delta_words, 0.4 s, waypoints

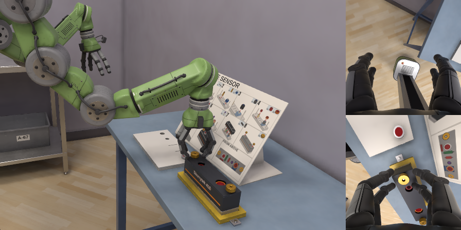R 100 500 937, 1 100 0, 99 -1 10, 38, tips 19 -27 147, 18 28 147, -18 27 147, -18 -27 147. L -324 406 1486, 21 98 0, 70 -15 -70, 126, tips 18 74 147, 18 -74 147, -18 -74 147, -18 74 147. Base. Camera 598, 2 38 93, 100 -6 0

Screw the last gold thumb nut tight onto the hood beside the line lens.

R right 10 near 4 ccw 47 close 1t500501500i500500500m500499500r500500500 L right 0 B500500500
